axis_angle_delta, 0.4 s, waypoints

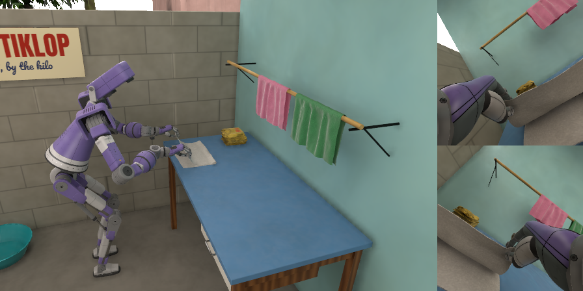R 589 -165 875, 72 0 -70, 70 0 72, 0, tips 17 48 121, 24 56 125, 4 54 124, -12 51 122. L 590 160 876, 72 0 -70, -70 0 -72, 0, tips 15 -49 120, 21 -57 125, 4 -56 125, -12 -51 122. Base. Camera 118 -1976 1804, 32 85 -42, 94 -34 3

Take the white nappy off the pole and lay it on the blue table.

right position: -0.7 0.0 -0.9; rotation: -0.26 0.96 0.03 0.7; thumb: 0.2 2.3 -1.3; index: -0.5 -1.6 -0.8; middle: 0.1 -0.7 -0.3
left position: -0.7 0.0 -0.9; rotation: 0.16 0.99 -0.02 0.9; thumb: 0.4 -1.9 -1.1; index: -0.1 1.9 -0.8; middle: 0.0 0.7 -0.4
